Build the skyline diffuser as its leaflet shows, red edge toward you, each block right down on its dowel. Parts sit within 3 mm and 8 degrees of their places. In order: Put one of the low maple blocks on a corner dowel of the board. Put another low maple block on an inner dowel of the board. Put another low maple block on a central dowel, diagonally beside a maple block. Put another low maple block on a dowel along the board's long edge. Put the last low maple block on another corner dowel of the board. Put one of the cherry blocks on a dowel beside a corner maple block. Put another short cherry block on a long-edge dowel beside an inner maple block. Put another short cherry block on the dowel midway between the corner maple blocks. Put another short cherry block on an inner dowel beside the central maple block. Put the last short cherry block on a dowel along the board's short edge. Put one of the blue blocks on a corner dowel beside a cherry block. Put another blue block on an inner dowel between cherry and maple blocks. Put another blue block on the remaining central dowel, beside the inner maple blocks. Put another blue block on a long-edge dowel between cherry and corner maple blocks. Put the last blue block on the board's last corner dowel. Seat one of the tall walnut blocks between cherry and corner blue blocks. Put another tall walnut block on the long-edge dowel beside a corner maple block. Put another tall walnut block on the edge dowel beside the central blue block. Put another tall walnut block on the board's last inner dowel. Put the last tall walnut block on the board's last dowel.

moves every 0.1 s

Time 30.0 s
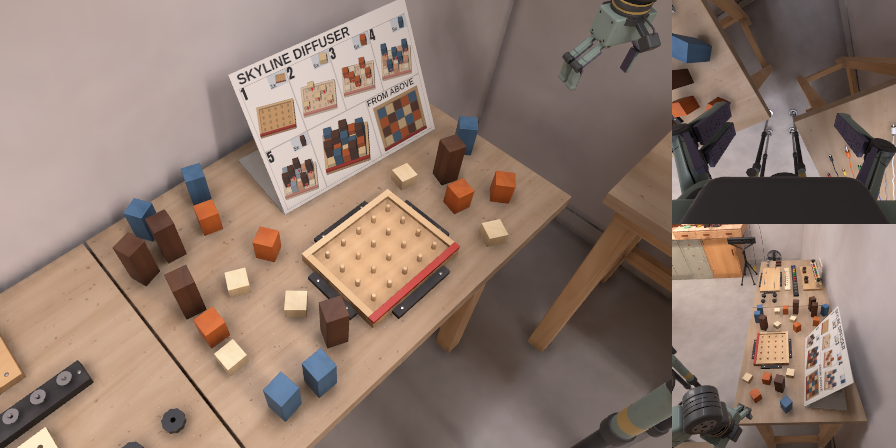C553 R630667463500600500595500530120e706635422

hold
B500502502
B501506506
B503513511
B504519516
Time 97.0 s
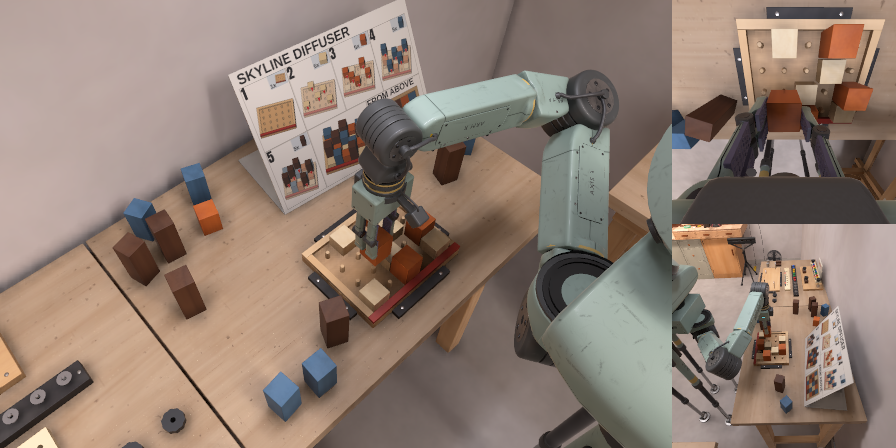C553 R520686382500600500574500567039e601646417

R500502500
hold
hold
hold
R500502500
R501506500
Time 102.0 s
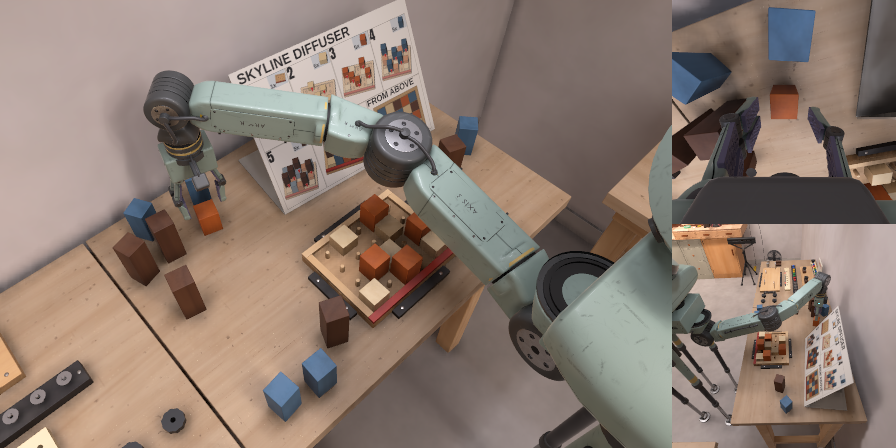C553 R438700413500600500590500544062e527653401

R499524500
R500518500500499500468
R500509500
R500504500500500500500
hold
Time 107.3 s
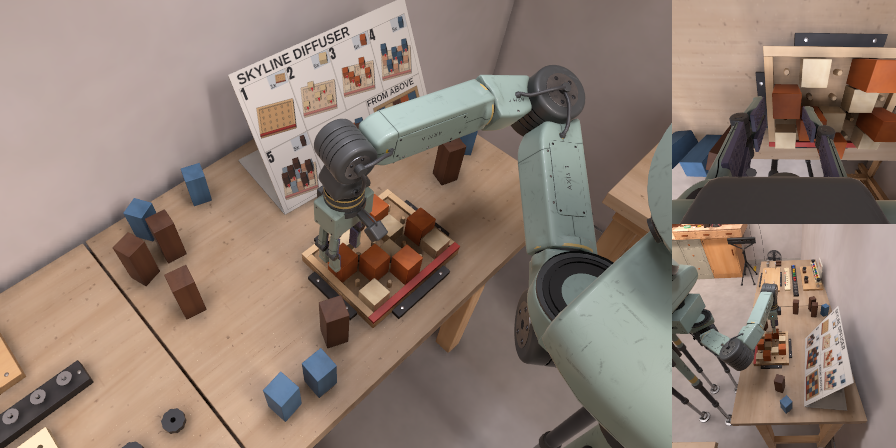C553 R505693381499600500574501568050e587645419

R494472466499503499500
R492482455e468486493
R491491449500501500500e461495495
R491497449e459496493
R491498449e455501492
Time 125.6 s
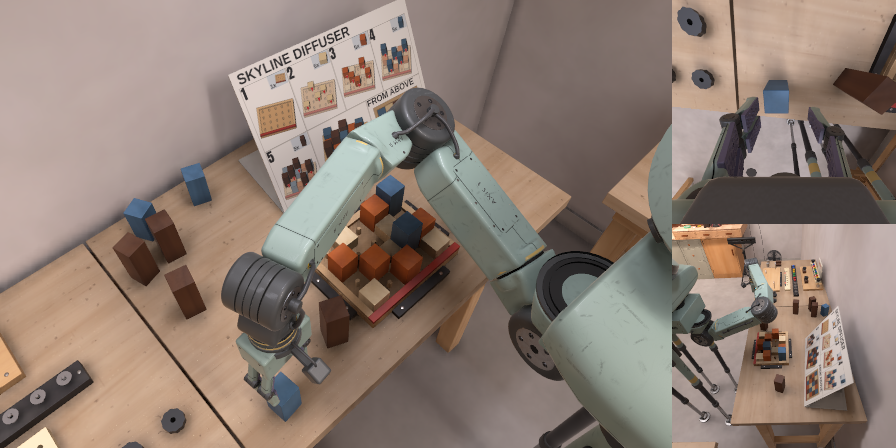C553 R482688322501600501565499576063e531639398

R493512491
R498507499
hold
hold
R500501500
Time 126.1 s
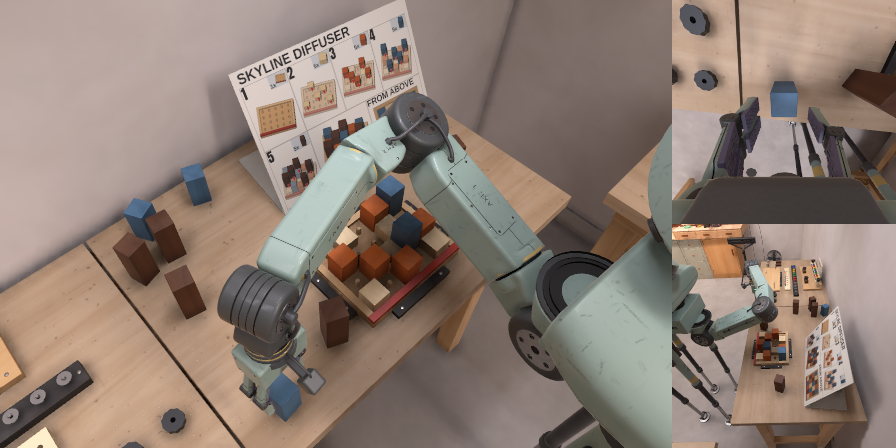C553 R481691321500600500565500576063e529640397

R500503500
R500512500
R500521501500500500488
R500522501
R500517500500501500468
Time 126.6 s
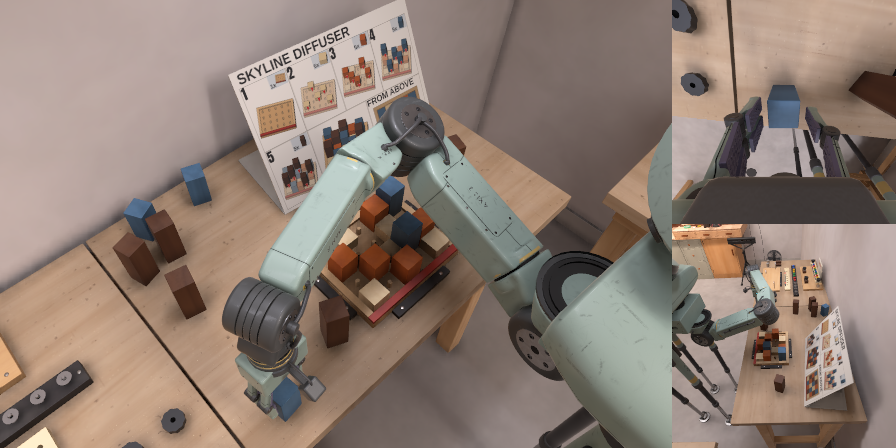C553 R481699322500600500565500576052e529643398

R500510500
R500504500
hold
hold
R501482502
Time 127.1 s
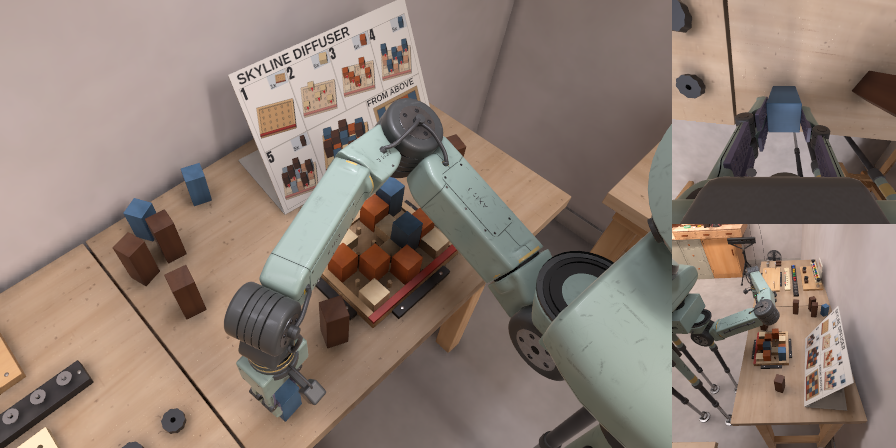C553 R481700322500600500566500575039e528644398

R502462505
R506451511500502500500
R510451518500504499500
R514458528500506499500
R518466536500507499500
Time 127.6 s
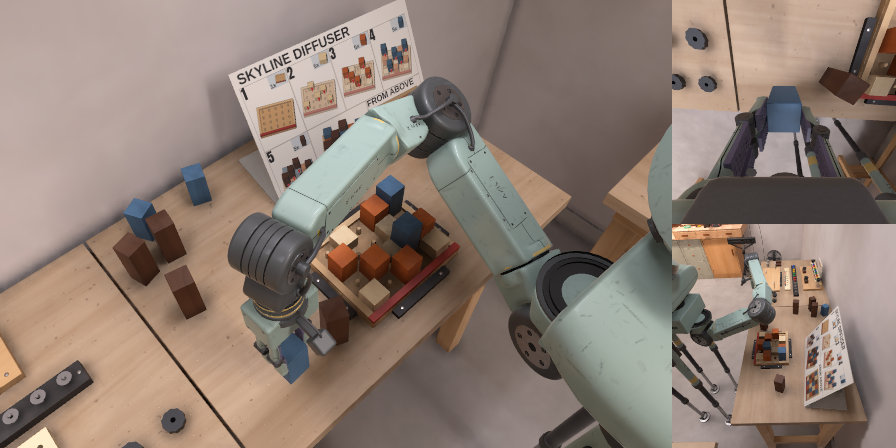C553 R486676331500600500571500571039e537636401

R522476544500506500500
R524486547501503500500
R525492549501502499500
R525495549
R525496548e543512519
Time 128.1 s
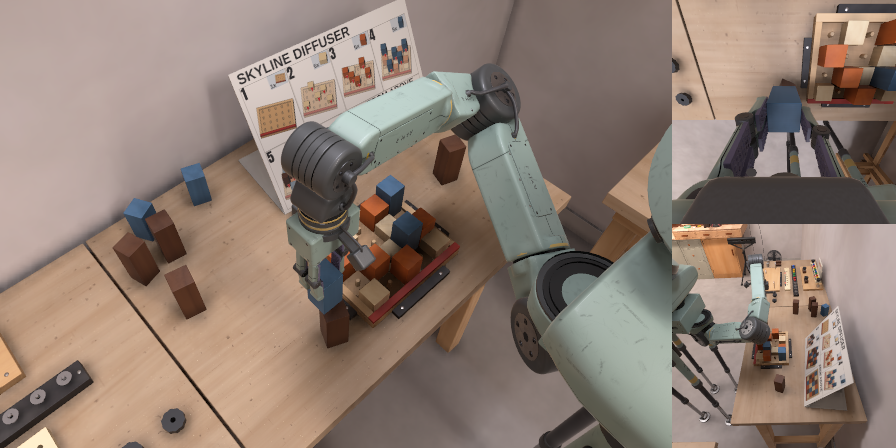C553 R499669357499600500574501567039e559640413

R525496549e551502513
R526495550e554500509
R526495550e555497504
R525497550e551500502
R525499549e549499498
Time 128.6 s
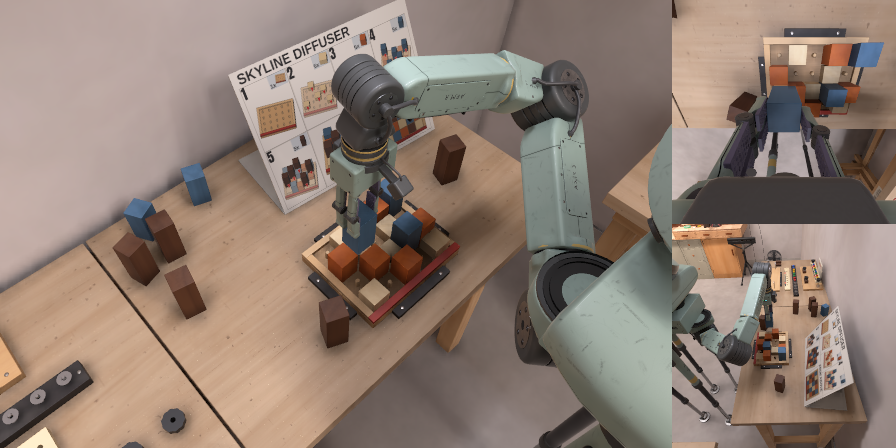C553 R513667383500600499574501567039e587641417

R523505545e543502497
R520511539e539498493
R512514525e526498494
R505513511
R501509503
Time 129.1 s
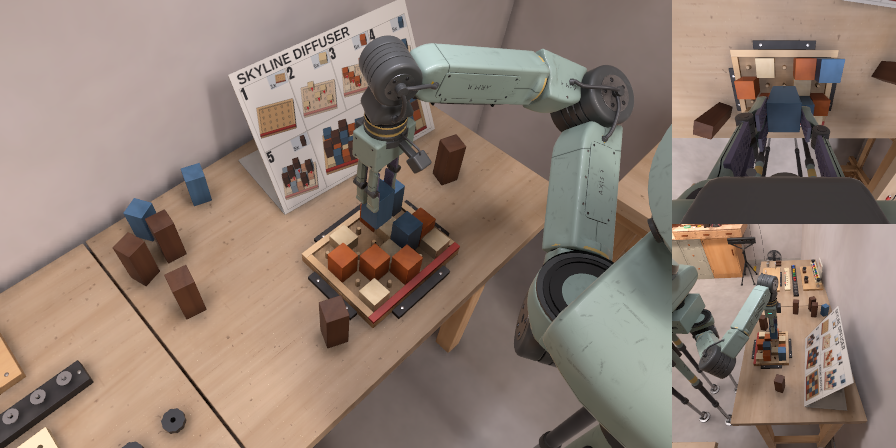C553 R521673397500600500574500567039e604641415

R500505500
R500502499
R500502500
hold
hold
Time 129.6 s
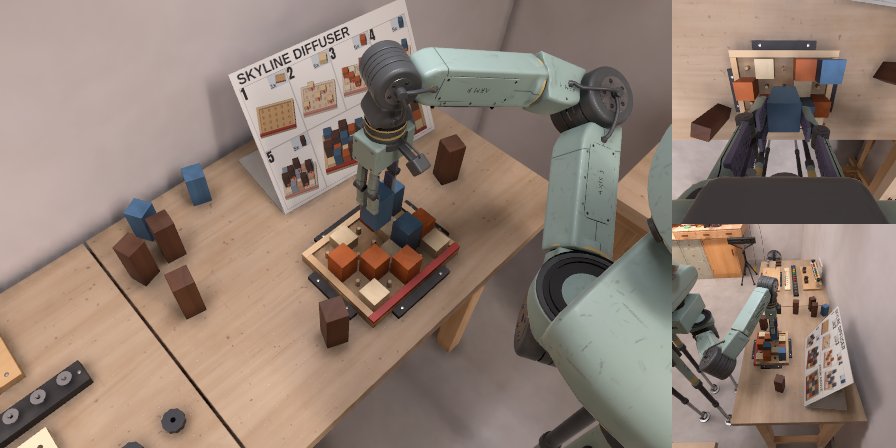C553 R521674397500600500574500567039e604642415

hold
R501501499501499501500
R501503499
R501513499
R500524500
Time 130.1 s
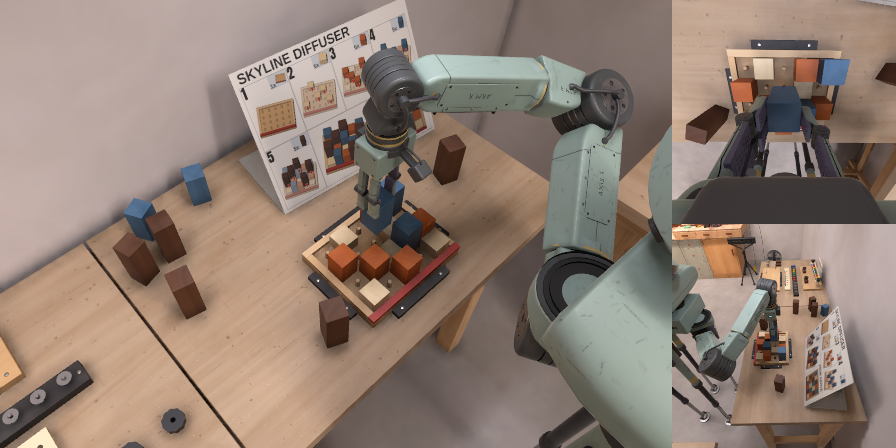C553 R521678397499600501574500568039e605644416

R500533500
R500535500
R500530500
R500520500
R500515499
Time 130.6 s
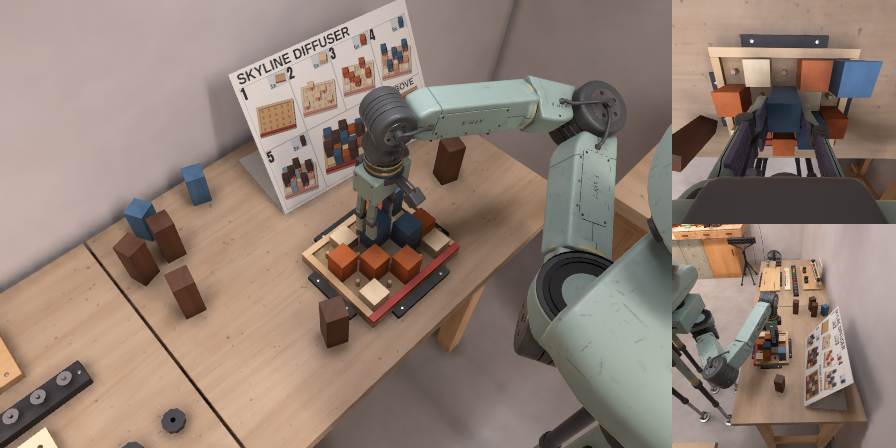C553 R521693397499600501574500568039e607652418

R500513500
R500508500
hold
hold
R500501500500500500510
R500501500500500500508
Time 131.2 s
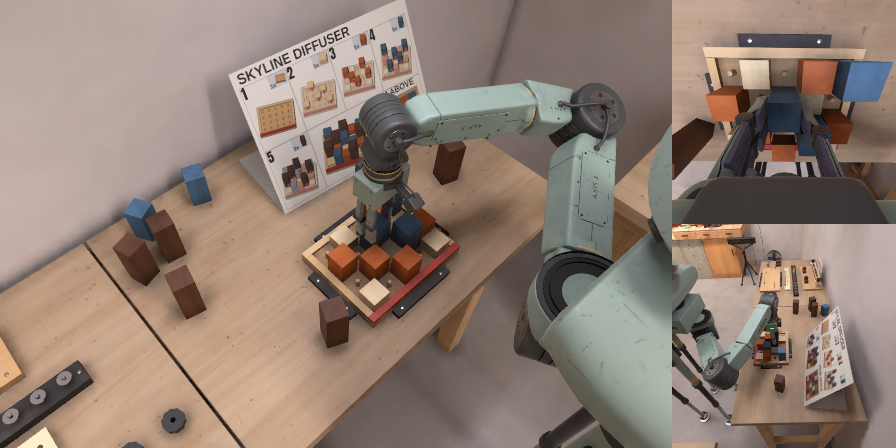C553 R521696397499600501574500568040e607654418

hold
hold
hold
hold
hold
R500483500499500500500e499489497
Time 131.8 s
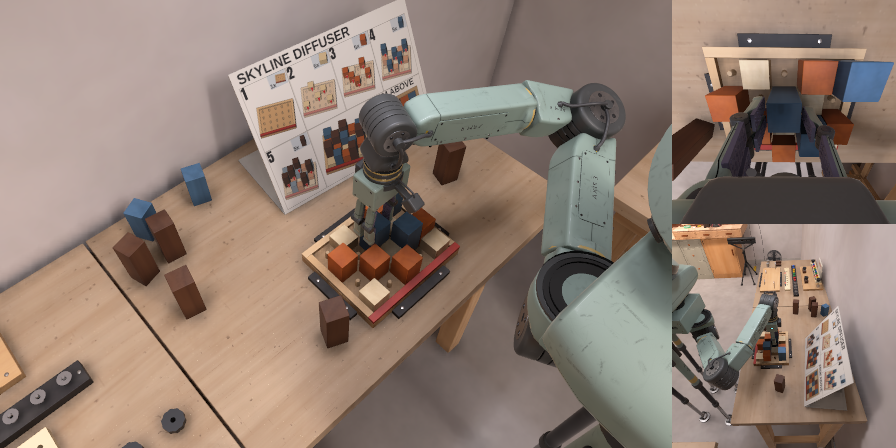C553 R521695397499600501574500568048e607654418

R500468500499500499500
R501468499
R500477499
R500487500
hold
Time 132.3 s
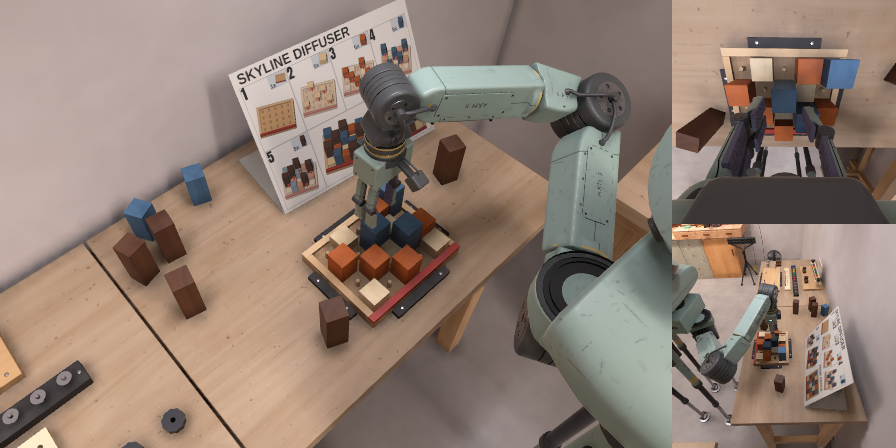C553 R521683397500600500574500568047e605647417

hold
hold
B500502500
B502507500
B504516500
B506524500
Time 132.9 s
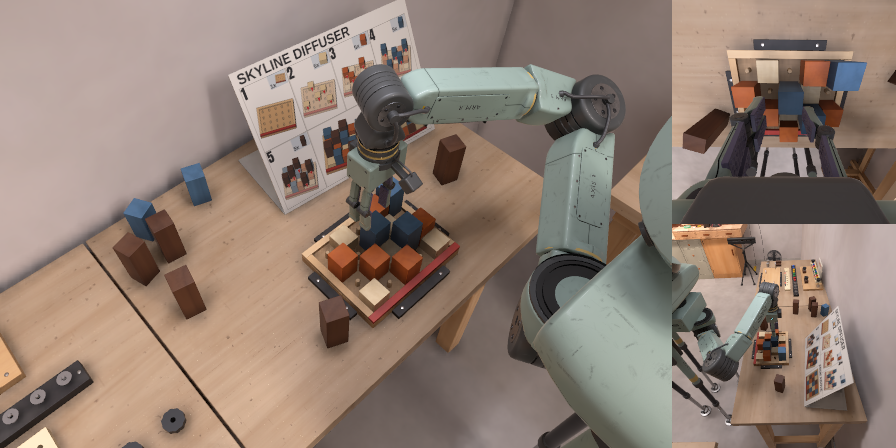C553 R517683395500600500574500568048e603647415

B508531500
B509534500
B509537500
B509538500
B508536500
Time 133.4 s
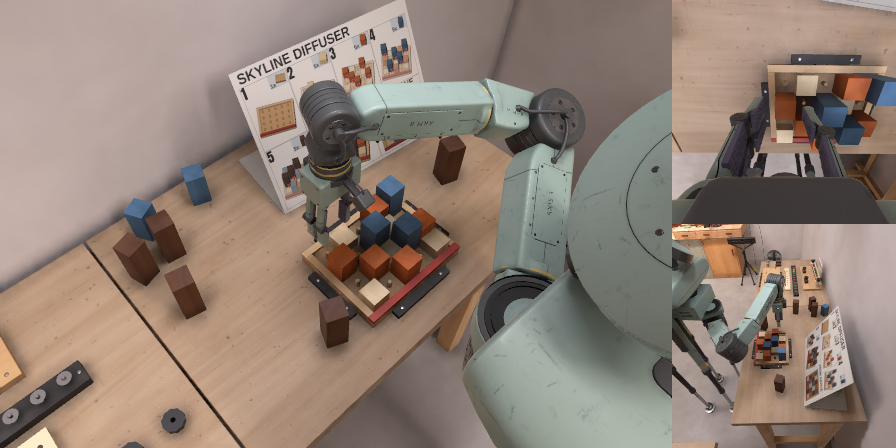C553 R499683387500600500574500568048e585647408

B508532500
B507527500
B505520500
B503512500
hold
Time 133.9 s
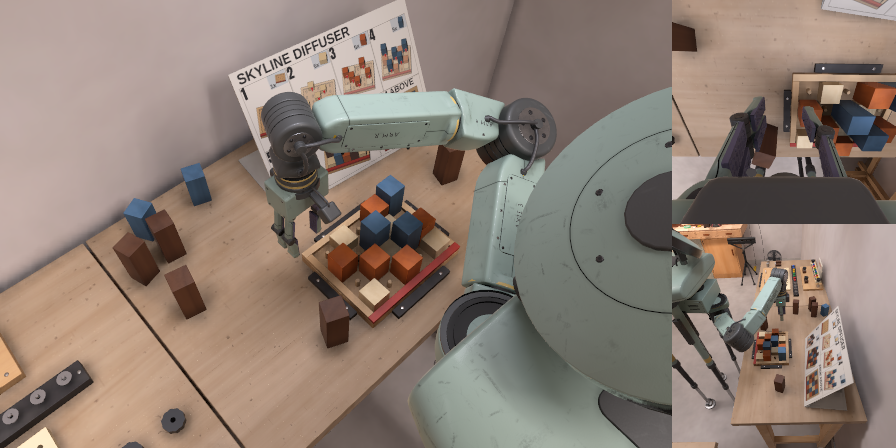C553 R488683382500600500574500568048e573647402

hold
hold
hold
hold
hold
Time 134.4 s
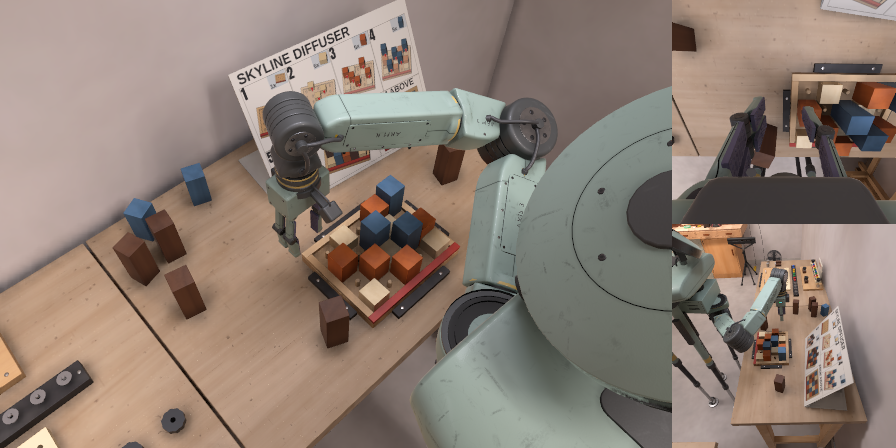C553 R488683382500600500574500568048e573647402

R492500507500506500515
R482500514500513500500
R477501519500516500500
R475501521500517500500
R472501523500515500500
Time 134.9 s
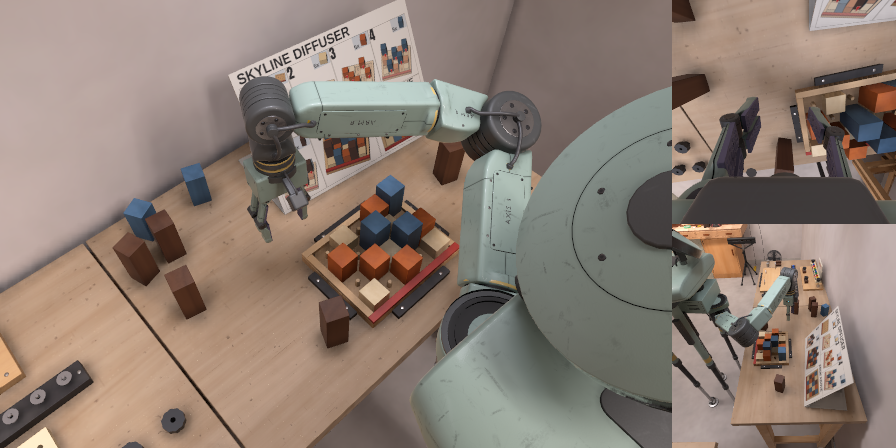C553 R478683391501600500588500547062e566644403

R469501526500511501500
R465501529501506501500
R461501532
R458502534
R459502534
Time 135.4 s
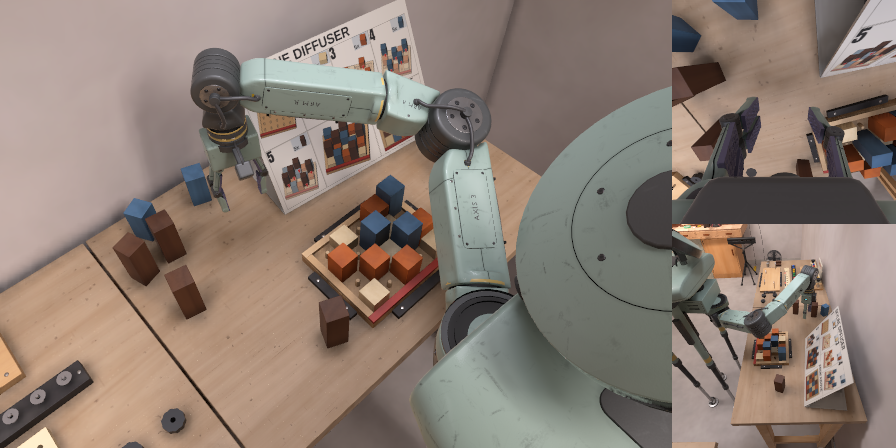C553 R458684408501600499591500540063e548644404

R460501534
R459502534
R459504534
R460505533
R464508530
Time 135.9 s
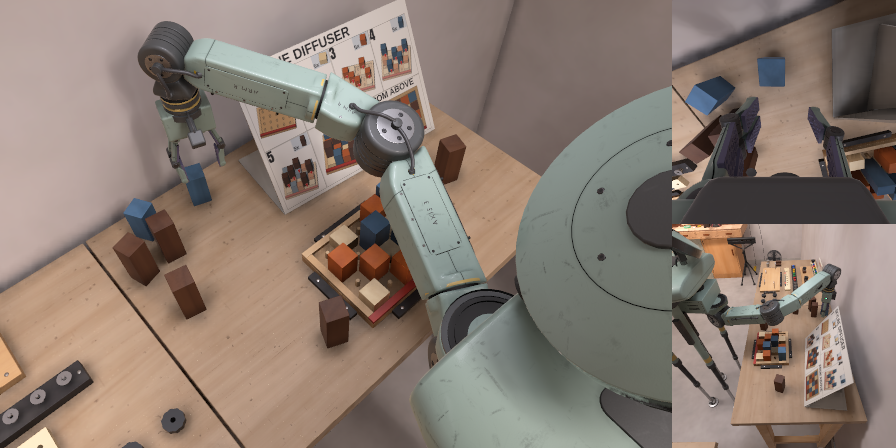C553 R437685426501600499591500540063e523647401

R469512525
R480513516
R492512507
R498507503
hold
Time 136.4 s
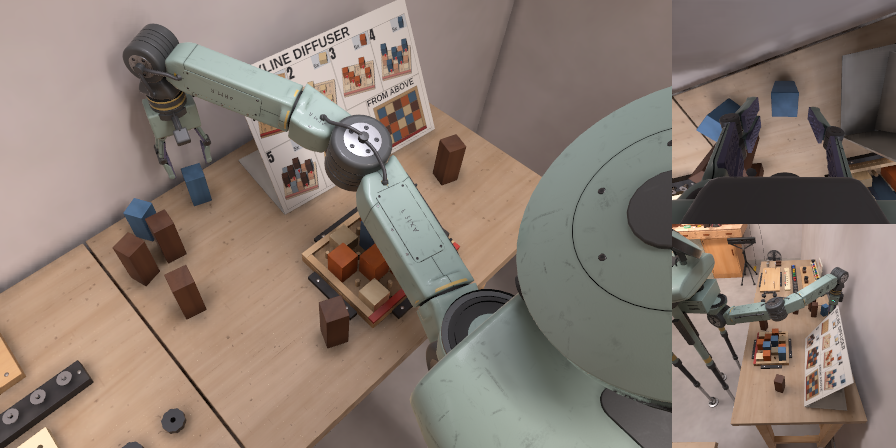C553 R430691432500600500591500540063e511651397

hold
hold
R501511500
R501522500500501500488
R501524501
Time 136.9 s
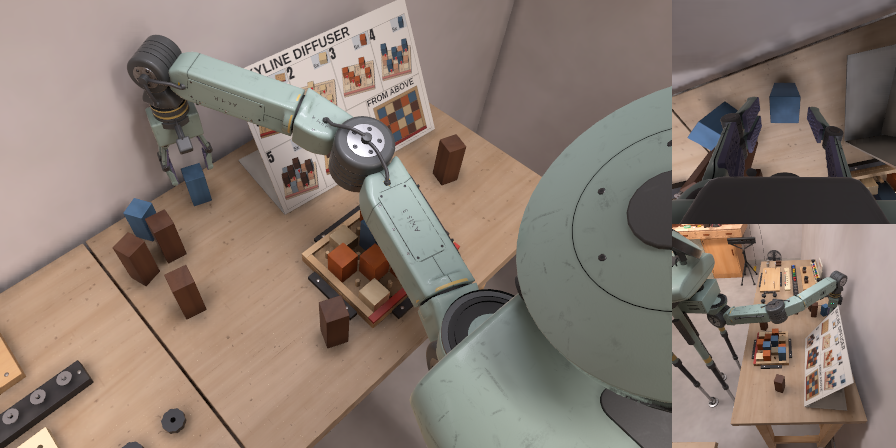C553 R430697432500600500592500540058e512653398

R500517501500500500469
R500510500
hold
R500501500
hold
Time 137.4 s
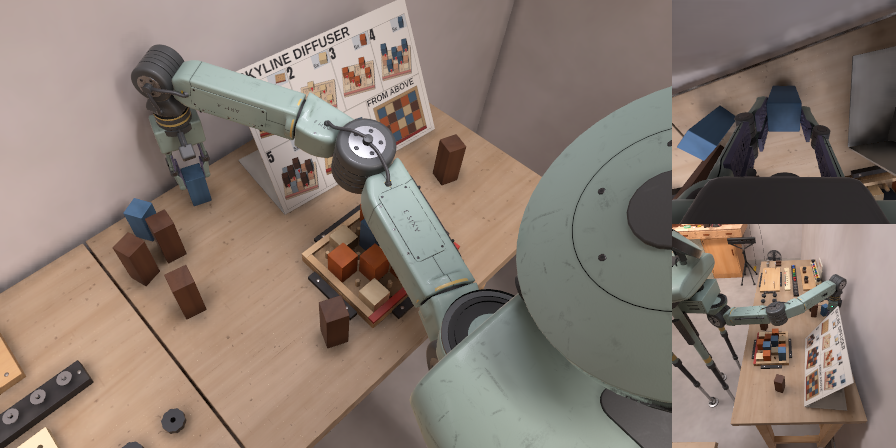C553 R430700432500600500592500540040e513655399

hold
R508487495500497500500
R517473490500493500500
R529468484500488500500
R537475479499484500500
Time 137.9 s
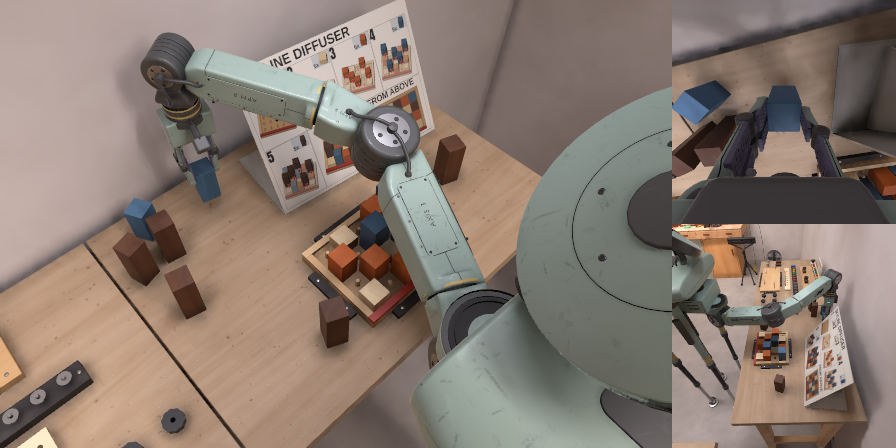C553 R439690426500600501585500552039e522650401

R541482478499482500500
R542486477499484499500
R543488475499490499500
R545489474
R546490474e545491499
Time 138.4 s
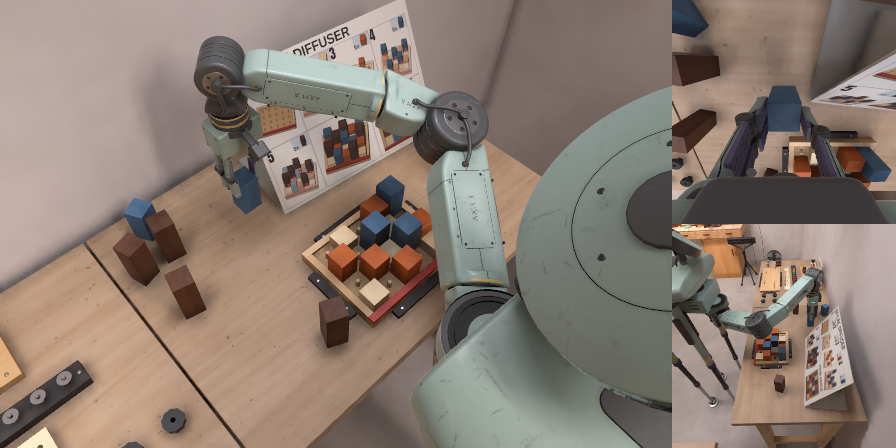C553 R462683413499600501574500567039e547646405

R546490474
R545490474
R545489474
R545489474
R546489474
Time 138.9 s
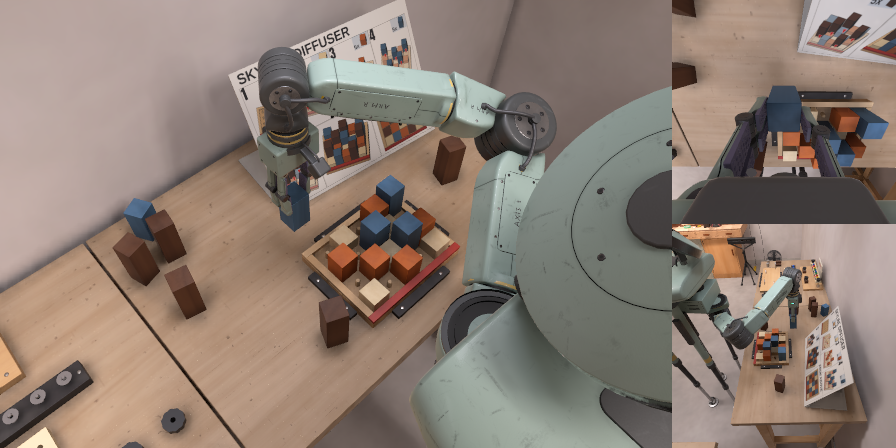C553 R486678399499600501574500567039e571643401

R545490475
R546490474
R546490474e540502484
R547490474e544493475
R546493474e546490469
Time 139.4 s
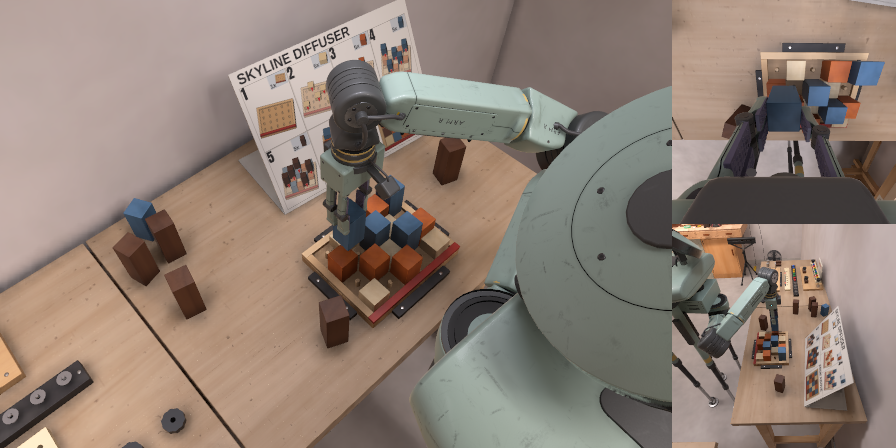C553 R511673385499600501574500567039e593643392

R545497474e542500471
R540506477e538508474
R533514481e536505471
R520515488e524501478
R508512495e510503491
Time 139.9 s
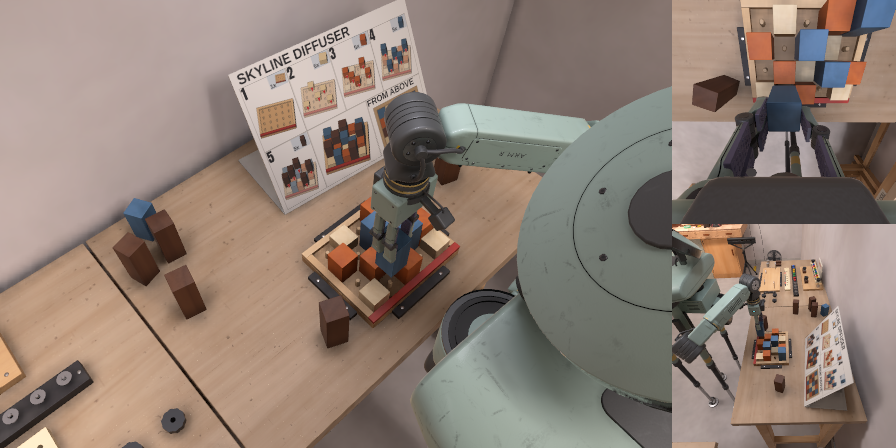C553 R527678375500600501574500567039e613644377

R502509499
R500505501
R500502501
R500502500
hold
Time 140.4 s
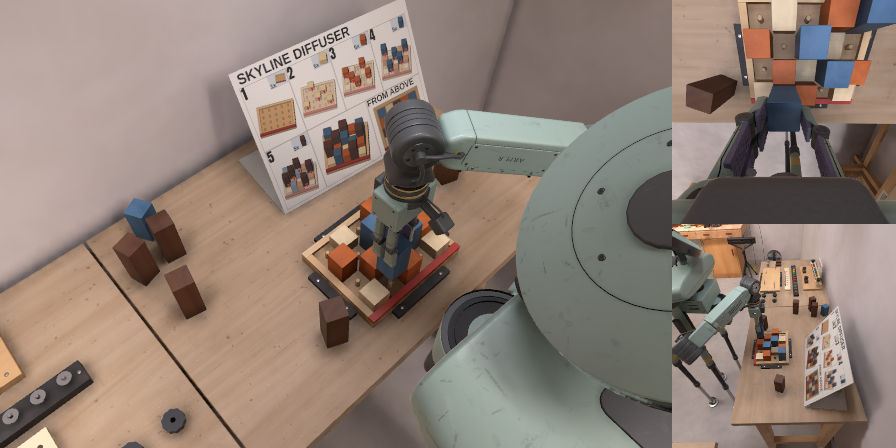C553 R527680375500600500574500567039e614646377

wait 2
R500500499
R500504499
R500515499
R501526500
R501528500e505512500
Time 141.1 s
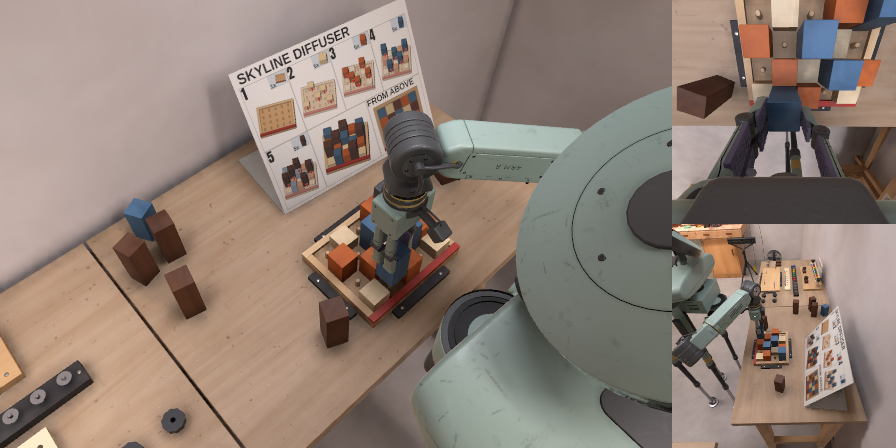C553 R527686374500600500574500567039e614649378

R500524499e504509500
R500519499e502508501
R500516500e502507500
R500509500e501506501
Re500501500
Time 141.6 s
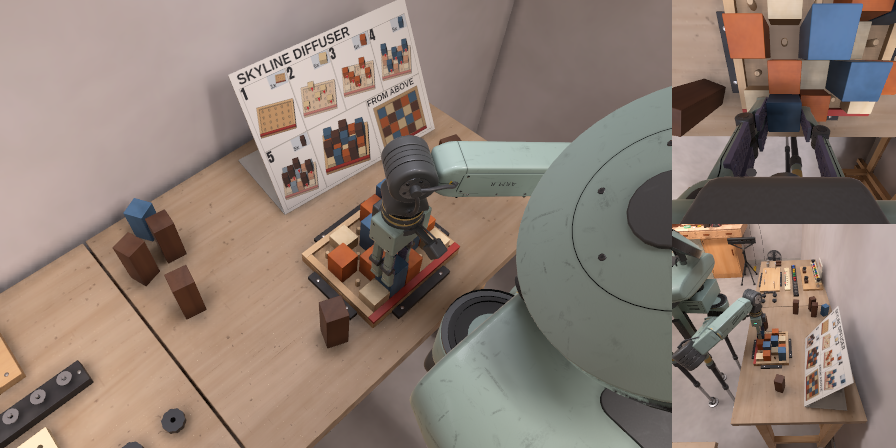C553 R527696374500600500574500567039e616653378

R500502500
hold
R500502500500500500510
R500501500500500500508
hold
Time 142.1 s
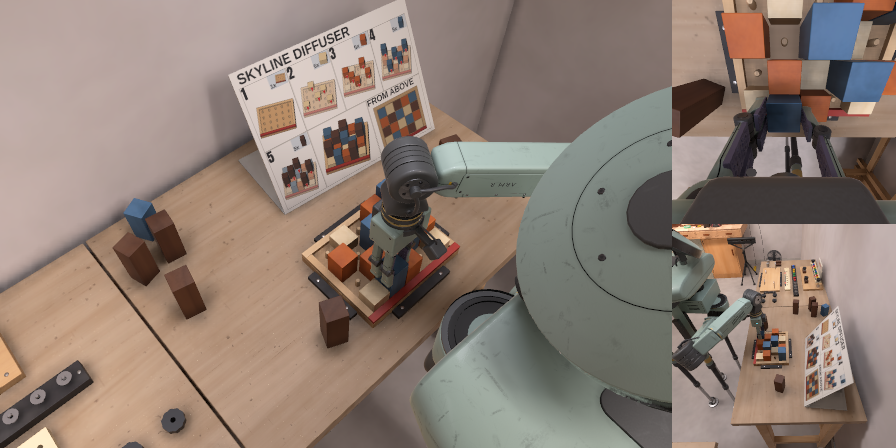C553 R527696374500600500574500567045e616653378

hold
hold
R500499500
hold
hold
hold
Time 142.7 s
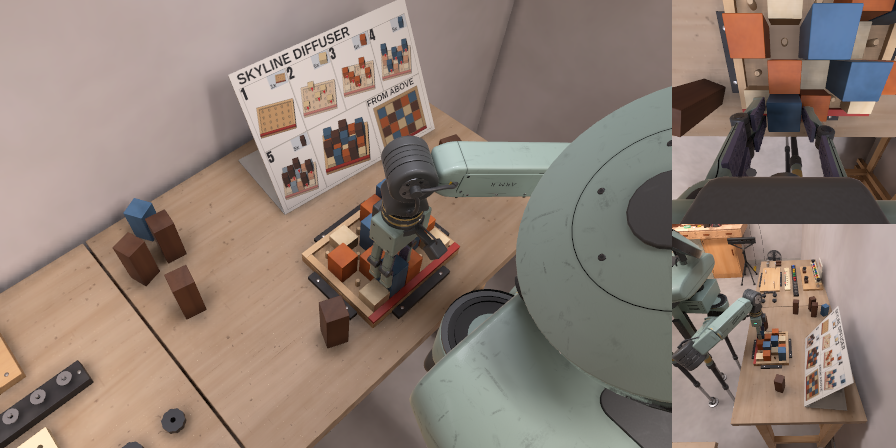C553 R527696374500600500574500567048e616653378

R498483501499503500500
R495468502499506500515
R489471503500512500500
R485484504500517500500e487471498
R483492505500520500500
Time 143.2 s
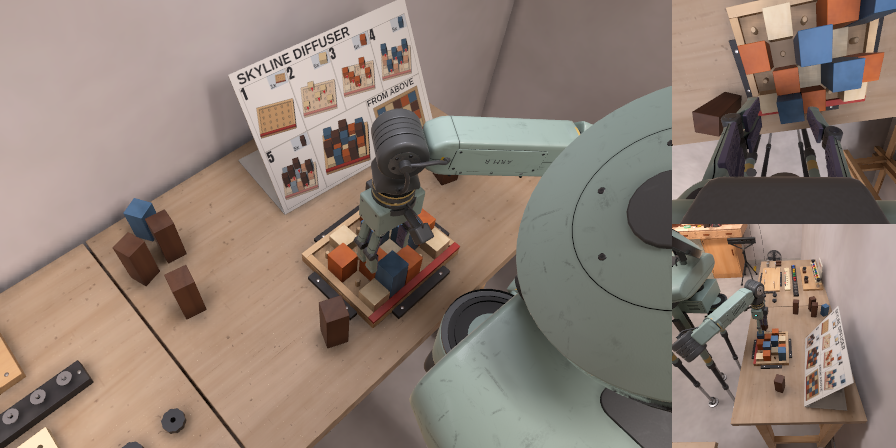C553 R522685376500600500586500551062e612643378

R483495504500519500500e485484505
R483497504500519500500e483494512
R483498505500520500500e484493510
R483499505500520500500e484497512
R484499504500519500500e484499512
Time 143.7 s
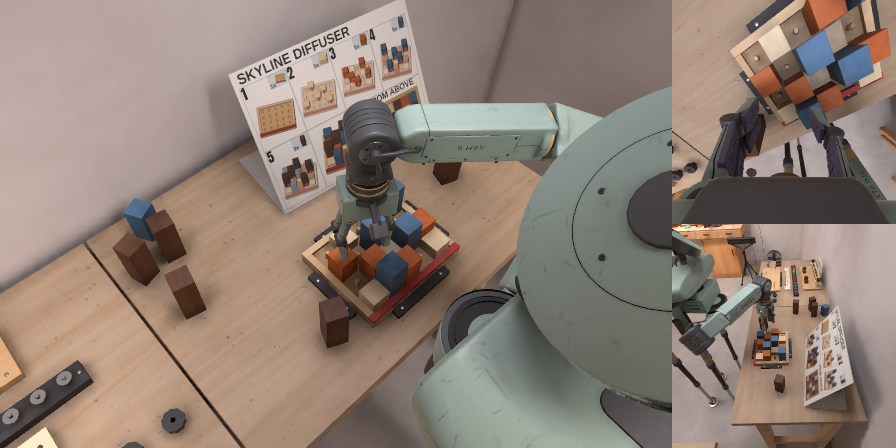C553 R513683378500600499599500517063e603637382

R483500505500519501500e483503514
R483500505501520501500e484501512
R483501504501520500500e484497510
R483500504500519500500e483500511
R482500505500519500500e483499510
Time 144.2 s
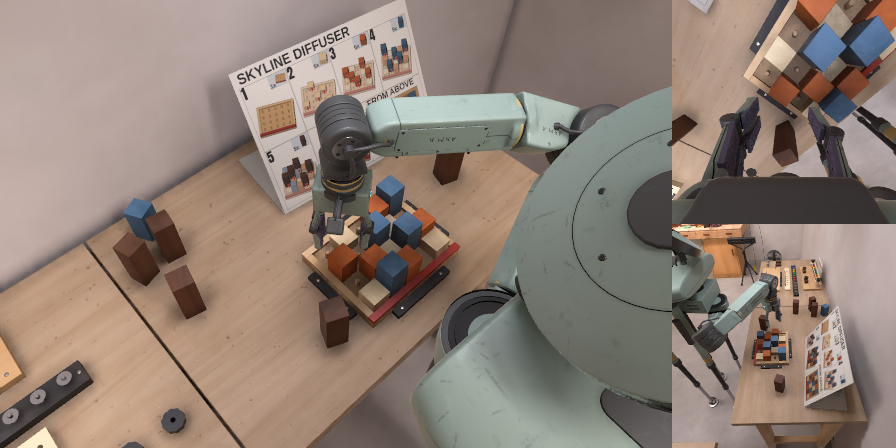C553 R504683381500600500598500480063e594637389

R479500506500517500500e480501512
R467501509500510500500e466502518
R453501513500504501500e454502521
R446501515e445510524
R444501515e443511520
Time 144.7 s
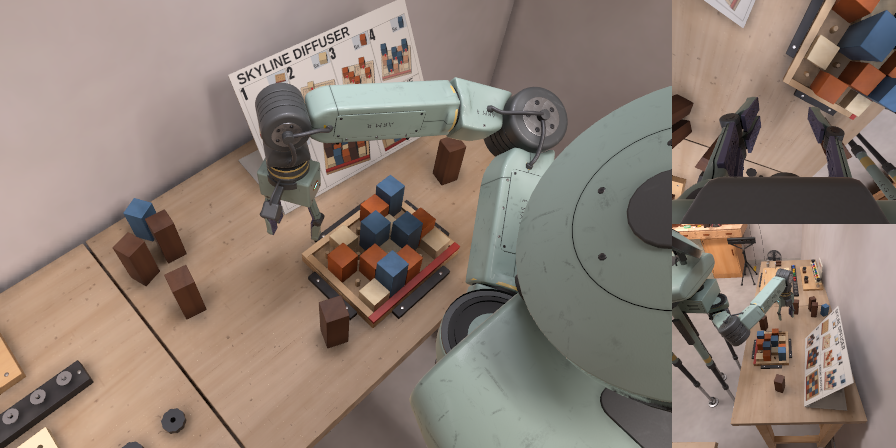C553 R482684387500600499594499467063e573639399

R446501515
R445500515
R444500515
R444501515
R445501516
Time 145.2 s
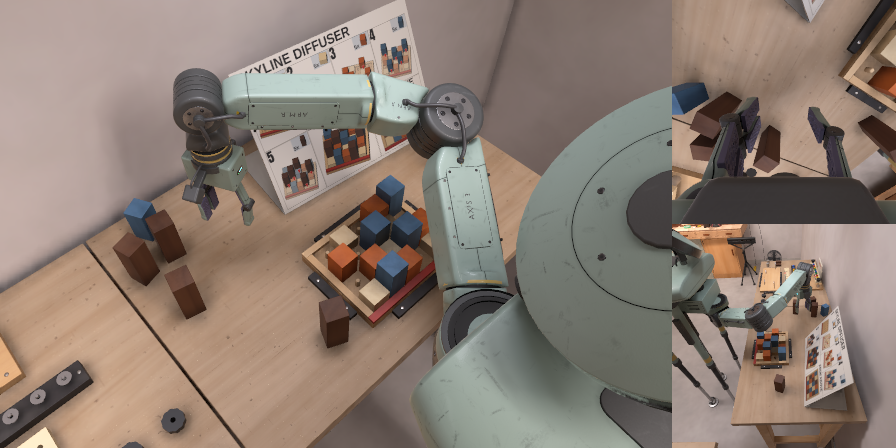C553 R452684396501600499594499467063e543640402

R447500515
R446500515
R445501515
R445502515
R445503516
